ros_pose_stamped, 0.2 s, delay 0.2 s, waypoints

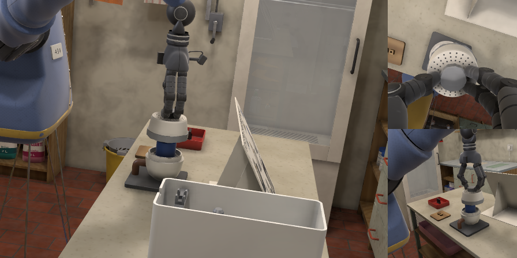R 510 -185 1009, 0 -2 -100, 25 -97 1, 37, tips 0 -30 176, 15 29 178, -15 29 178. Camera 624 -1886 1493, -2 95 -30, 99 6 11
pose: {position: {x: 0.5103, y: -0.1848, z: 1.0085}, orientation: {x: 0.992, y: 0.126, z: -0.001, w: 0.008}}
gripper: {position: 0.0369}
thumb: {thumb_x: 0.0000, thumb_y: -0.0305, thumb_z: 0.1759}
index: {index_x: 0.0152, index_y: 0.0288, index_z: 0.1779}
middle: {middle_x: -0.0152, middle_y: 0.0292, middle_z: 0.1779}

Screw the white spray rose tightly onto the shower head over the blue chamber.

pose: {position: {x: 0.5091, y: -0.1686, z: 1.0004}, orientation: {x: 0.990, y: 0.144, z: 0.000, w: 0.003}}
gripper: {position: 0.0226}
thumb: {thumb_x: 0.0000, thumb_y: -0.0032, thumb_z: 0.1652}
index: {index_x: 0.0152, index_y: 0.0069, index_z: 0.1701}
middle: {middle_x: -0.0152, middle_y: 0.0083, middle_z: 0.1710}
